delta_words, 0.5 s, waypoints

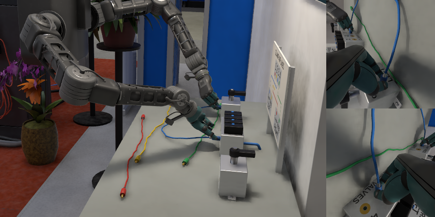R 207 623 1485, 78 57 -27, 4 38 92, 1, tips 16 36 123, 16 60 125, 7 45 63, -10 43 56. L 258 622 1840, 68 74 -1, 22 -20 95, 2, tips 17 -36 124, 17 -60 125, 7 -45 62, -10 -44 55. Base. Camera 1518, 1 33 94, 100 -3 0

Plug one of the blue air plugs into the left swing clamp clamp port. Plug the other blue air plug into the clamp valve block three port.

R left 4 down 3 away 2 tipright 1 close 1t503529487i505470485m500500500r500500500 L left 5 down 3 near 1 tipright 1 close 2t502470486i505531485m500500500r500500500 B500500500
